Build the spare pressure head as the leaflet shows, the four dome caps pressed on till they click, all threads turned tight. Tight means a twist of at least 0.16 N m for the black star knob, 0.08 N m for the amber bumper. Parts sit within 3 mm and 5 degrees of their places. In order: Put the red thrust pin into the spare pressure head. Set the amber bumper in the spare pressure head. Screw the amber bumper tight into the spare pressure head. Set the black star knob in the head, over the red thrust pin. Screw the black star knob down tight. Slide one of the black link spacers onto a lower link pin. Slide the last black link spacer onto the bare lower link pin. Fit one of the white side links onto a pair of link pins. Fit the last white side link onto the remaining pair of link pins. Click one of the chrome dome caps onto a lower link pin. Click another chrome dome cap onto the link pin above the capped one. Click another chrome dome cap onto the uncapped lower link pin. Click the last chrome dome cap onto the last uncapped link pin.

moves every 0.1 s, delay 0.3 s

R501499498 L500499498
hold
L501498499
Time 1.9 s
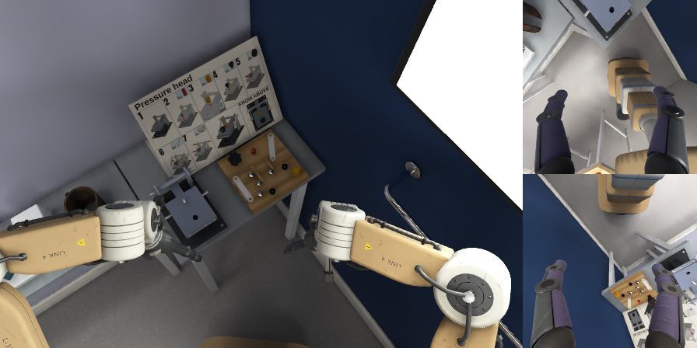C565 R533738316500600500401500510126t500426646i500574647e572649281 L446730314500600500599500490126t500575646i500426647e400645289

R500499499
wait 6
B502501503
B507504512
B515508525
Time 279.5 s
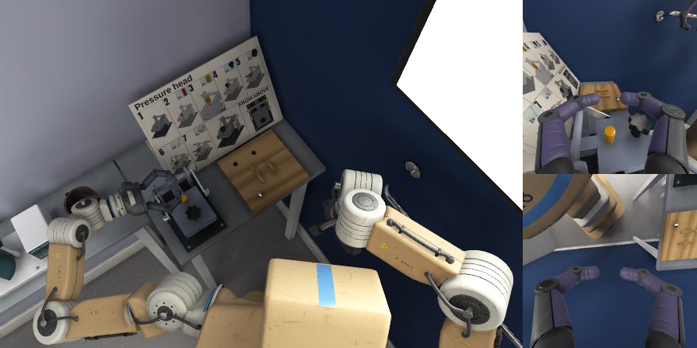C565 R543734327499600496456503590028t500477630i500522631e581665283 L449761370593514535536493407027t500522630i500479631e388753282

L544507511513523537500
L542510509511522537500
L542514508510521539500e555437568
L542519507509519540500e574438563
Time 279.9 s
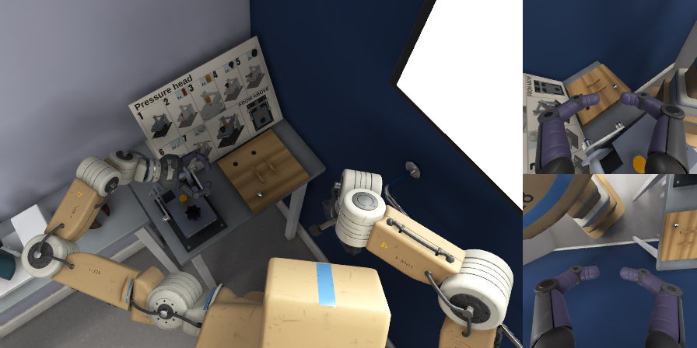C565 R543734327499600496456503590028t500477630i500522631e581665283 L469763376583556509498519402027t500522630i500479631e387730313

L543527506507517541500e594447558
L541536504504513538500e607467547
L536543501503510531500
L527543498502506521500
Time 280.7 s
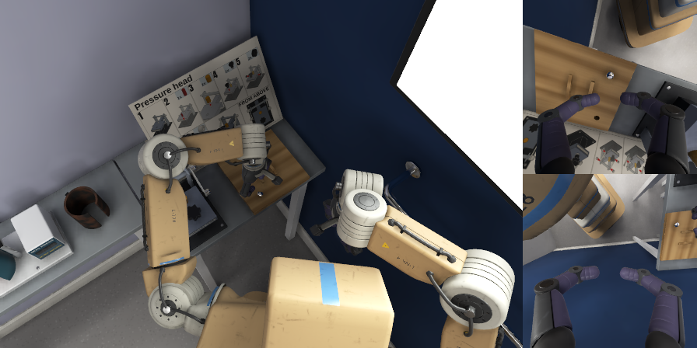C565 R543734327499600496456503590028t500477630i500522631e581665283 L498790380502600500442501419027t500522630i500479631e449698356

hold
hold
L502506498
L502514497
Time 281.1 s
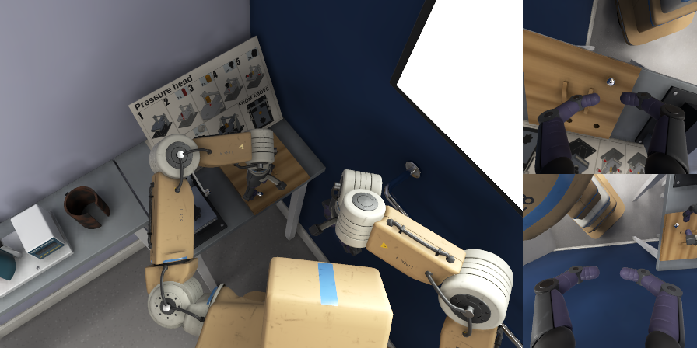C565 R542734327499600496456503590028t500477630i500522631e581665283 L499795380500600500442500419027t500522630i500479631e454702358

L502520496501500500500
L502521497
L501517497
L501512498
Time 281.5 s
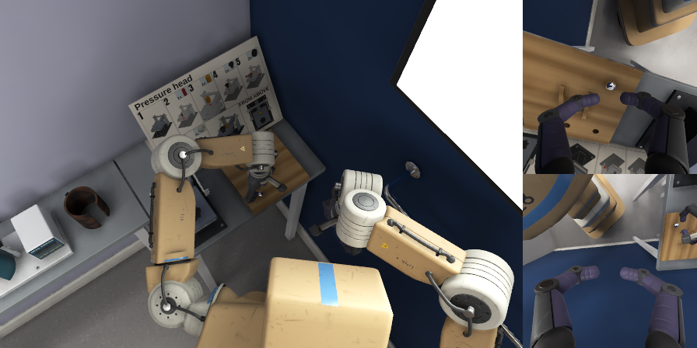C565 R543734327499600496456503590028t500477630i500522631e581665283 L499799379500600500442500419027t500522630i500479631e455704359

L501505499
hold
hold
hold
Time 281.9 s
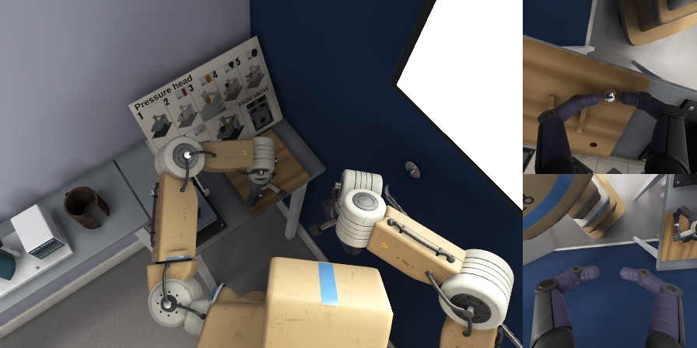C565 R543734327499600496456503590028t500477630i500522631e581665283 L500806379500600500442500419027t500522630i500479631e456709360

hold
Lt500493500i500505500
hold
Li500505500
Lt500498500i500505500
Lt500498500i500505500
Lt500498500i500505500
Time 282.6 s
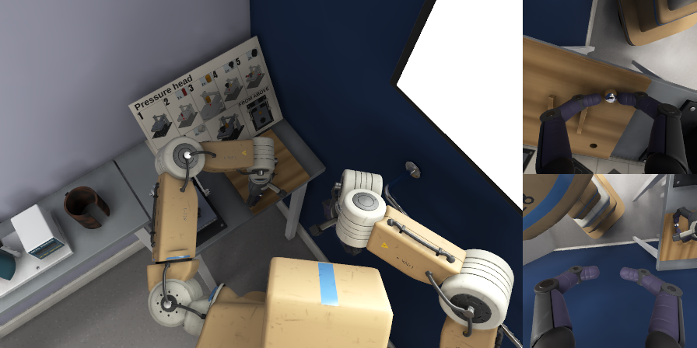C565 R543734327499600496456503590028t500477630i500522631e581665283 L500806379500600501442501419019t500517630i500482631e456709360

L500499498t500499498i500505497
Lt500494495i500512492
Lt500488492i500519487
Lt500487492i500520487
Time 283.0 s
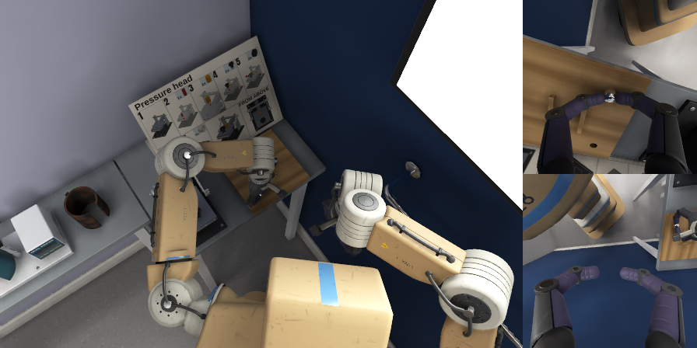C565 R543734327499600496456503590028t500477630i500522631e581665283 L500806379500600501442501419012t500515630i500486632e456709360

L501495499t500486492i500521487
L501488499
L499477501500500499500i500522486
L497465504500499498500t500486491
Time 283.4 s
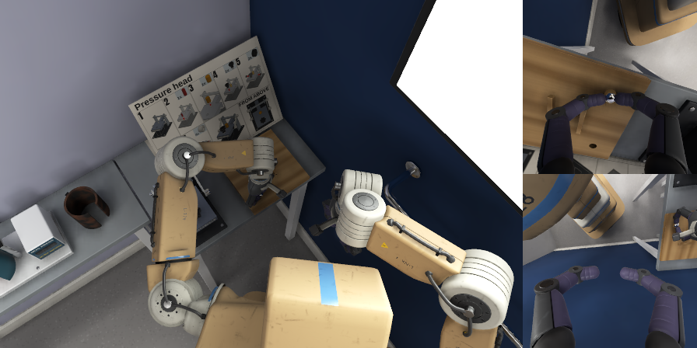C565 R543734327499600496456503590028t500477630i500522631e581665283 L499806379500600500442501419011t500515629i500487630e456709360

L488454505500498492500
L474448503499495483500
L459452498498491475500
L449459493498487469500e395517454
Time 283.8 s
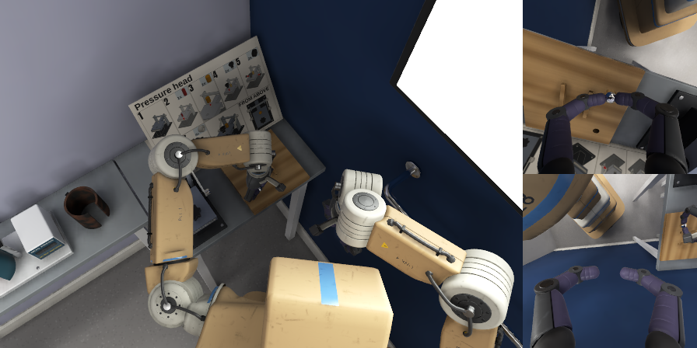C565 R543734327499600496456503590028t500477630i500522631e581665283 L499795380503600501442503418011t500514630i500487631e453705359

L443467488497484465500e398537437
L440473484496481463500
L439479482497478463500
L440485481498477464500
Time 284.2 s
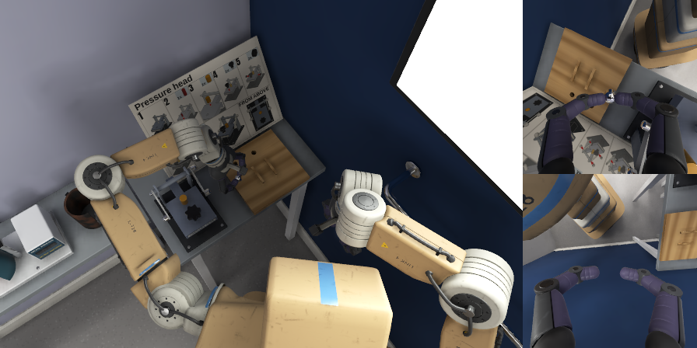C565 R542734327499600496456503590028t500477630i500522631e581665283 L482776380540592502460520411011t500514630i500487631e417704346

L439490480500477464500
L438494479503478465500
L437499479506479467500e510551429
L438504480508481470500e515538446
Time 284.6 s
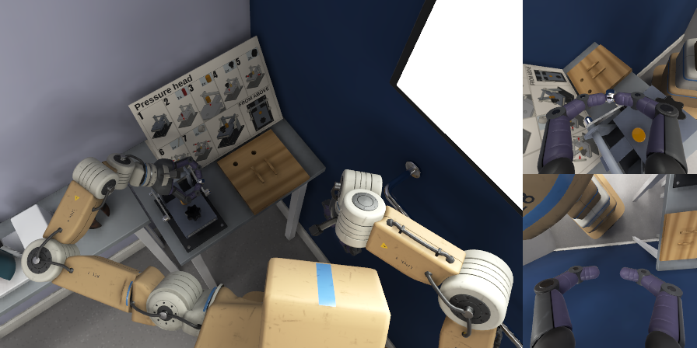C565 R542734327499600496456503590028t500477630i500522631e581665283 L457768373579558519503527404011t500514630i500487631e387731312

L443512484509484475500
L451522489509487483500
L468526496507491491500
L487524502
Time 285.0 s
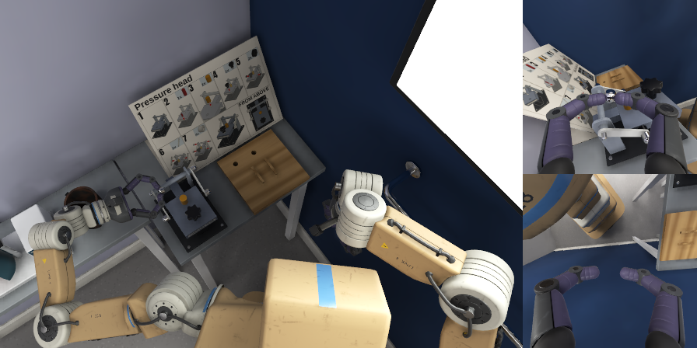C565 R543734327499600496456503590028t500477630i500522631e582665283 L431767366587515547543525413011t500514630i500487631e389754281

L499515504501499499500
L502505502
hold
hold
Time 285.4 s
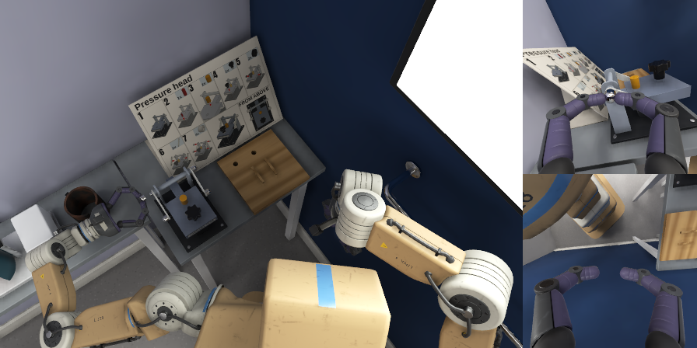C565 R543734327499600496456503590028t500477630i500522631e581665283 L420777366583500556555526420011t500514630i500487631e391758277

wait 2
L501499499
L502499500500499500500
L504499501
L504499502
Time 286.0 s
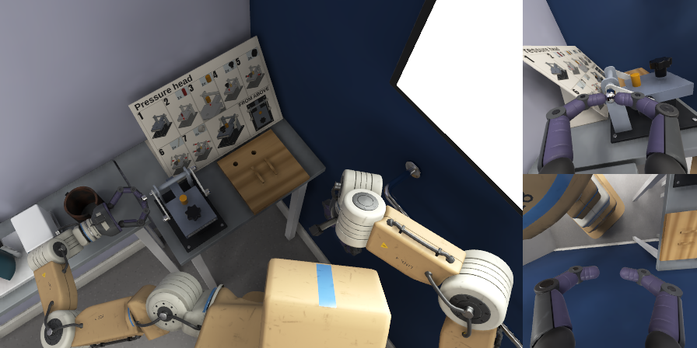C565 R543734327499600496456503590028t500477630i500522631e581665283 L420778366582500557555526420011t500514630i500487631e391758277

L504499502
L505498502
L506498502
L506498502
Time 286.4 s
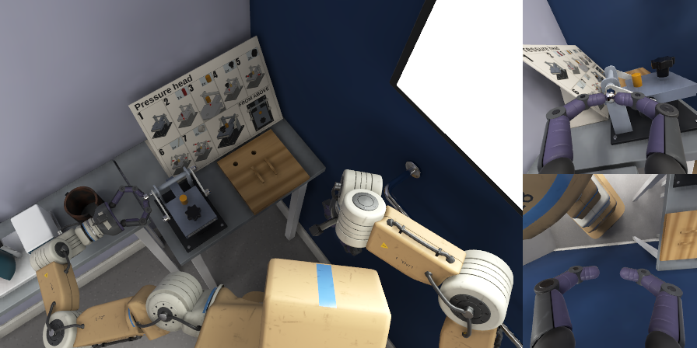C565 R543734327499600496456503590028t500477630i500522631e581665283 L421778367582500557556526421011t500514630i500487631e392759277

L505498502
L505498502
L505498502
L505498502
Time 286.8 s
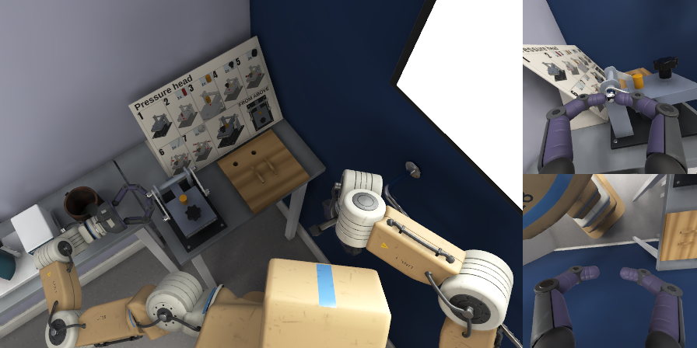C565 R543734327499600496456503590028t500477630i500522631e581665283 L423778369582500557555526421011t500515630i500487631e392761278

L501498499
hold
hold
hold
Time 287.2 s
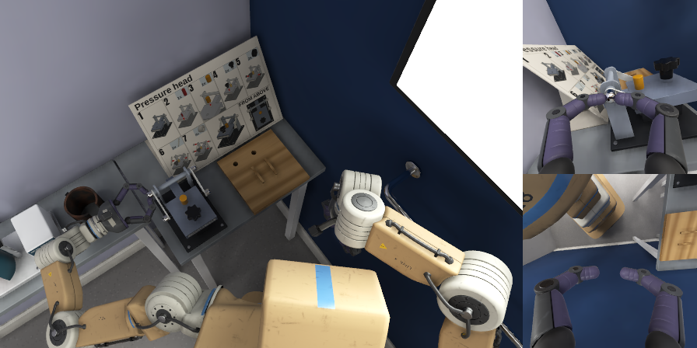C565 R542734326499600496456503590028t500477630i500522631e581665283 L423778369582500557556525421011t500515630i500487631e393761278

hold
hold
L506498502
L510498505
L512498507
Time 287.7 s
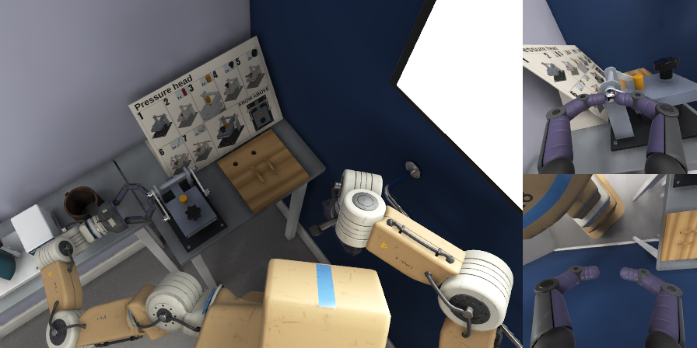C565 R543734327499600496456503590028t500477630i500522631e581665283 L423778369582500557556526421011t500515630i500487631e393761278

L514498508
L515498509
L515498509
L515498509
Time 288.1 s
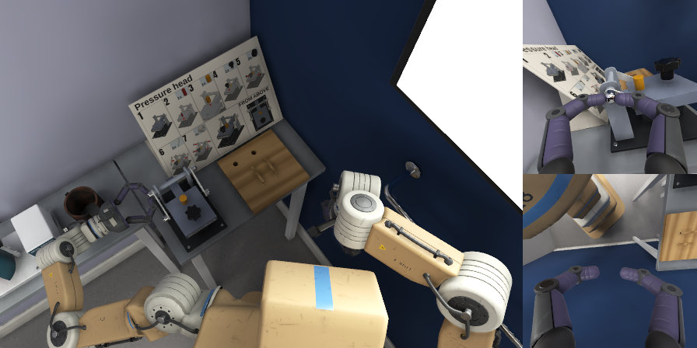C565 R542734326499600496456503590028t500477630i500522631e581665283 L424778369582500558556525421012t500515628i500487629e393762278

L513498508t500486495
L507498504
L501498500
L498498498
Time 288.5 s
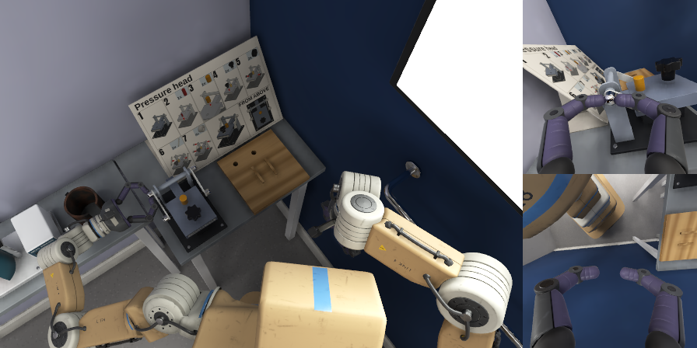C565 R542734326499600496456503590028t500477630i500522631e582665283 L425778370581500558556525421013t500515626i500486627e394763278

L497498497
L498498497
hold
Lt500486491i500522485
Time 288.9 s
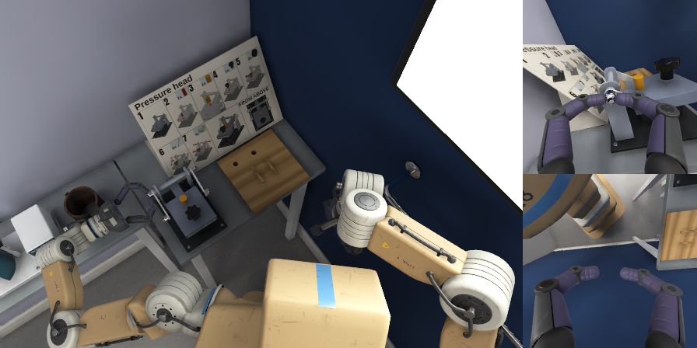C565 R543734327499600496456503590028t500477630i500522631e582665283 L424778369582500557555526421011t500515629i500487630e393762278

hold
hold
Lt500489493i500517489
L498498497t500496498i500506497
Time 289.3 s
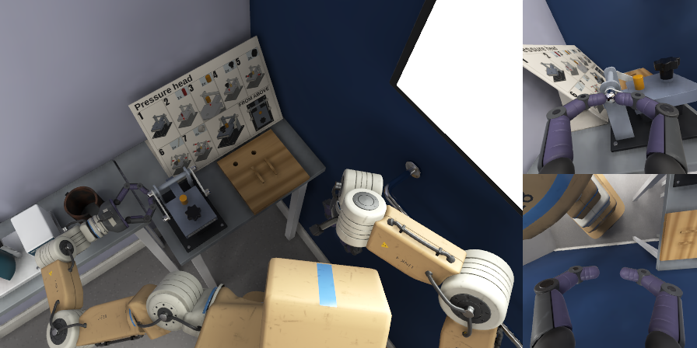C565 R543734327499600496456503590028t500477630i500522631e581665283 L424778369582500557555526421011t500515630i500487631e393761278

Lt500501500i500499500
L497498496t500503500i500497500
L490498491t500506500i500494500
L484495484t500512500i500487500
L484482477t500509500
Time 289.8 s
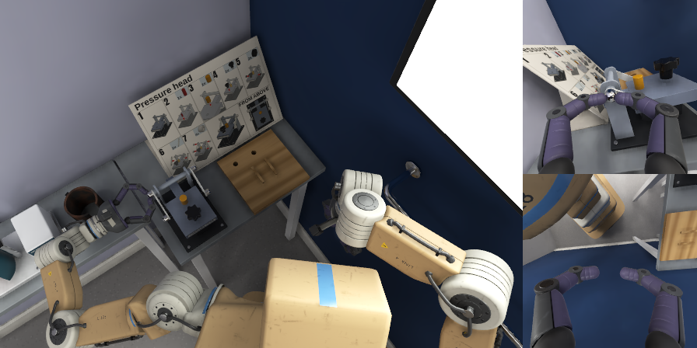C565 R543734327499600496456503590028t500477630i500522631e581665283 L423778369582500557556526421011t500515630i500487631e393761278

L489470473
L496469479t500501500
L500475489
L501486496
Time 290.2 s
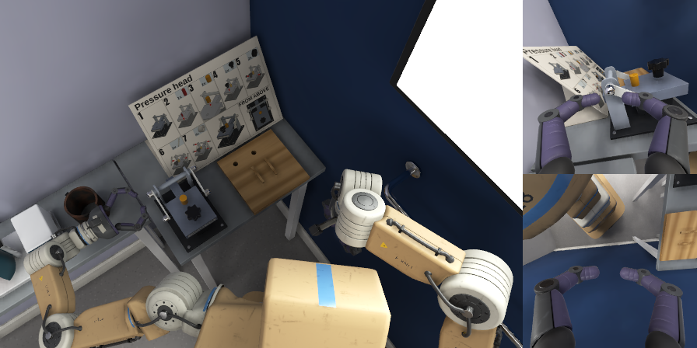C565 R542734327499600496456503590028t500477630i500522631e581665283 L417775363582500558556526421033t500526630i500477631e391756274

hold
hold
hold
hold
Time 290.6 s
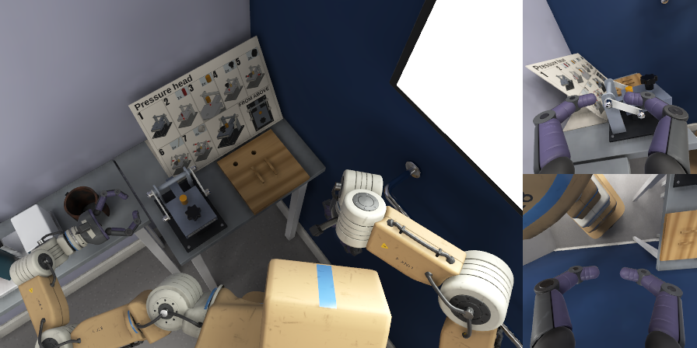C565 R543734327499600496456503590028t500477630i500522631e581665283 L416766358582500558556526421037t500527630i500474631e391754269

hold
hold
hold
hold
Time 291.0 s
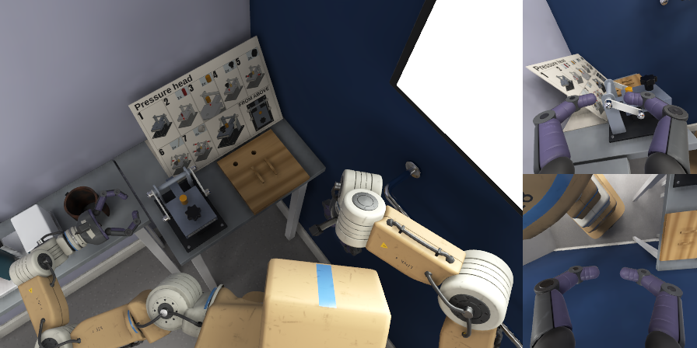C565 R543734327499600496456503590028t500477630i500522631e581665283 L416766358582500557556526421037t500527630i500474631e391754269

hold
hold
hold
hold
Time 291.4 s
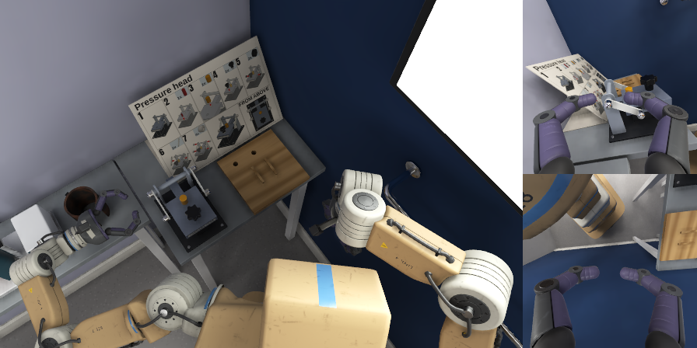C565 R543734327499600496456503590028t500477630i500522631e581665283 L416766358582500557555526421037t500527630i500474631e391754269

done
